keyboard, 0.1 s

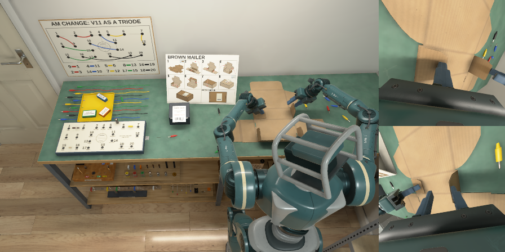R 562 1265 1016, -42 90 13, 91 42 2, 44. L 399 1337 1013, 58 80 17, 81 -59 2, 0. Base. Camera 1360, -2 82 57, 100 2 0

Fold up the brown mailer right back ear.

R> a13 f10 s1 j1 x4
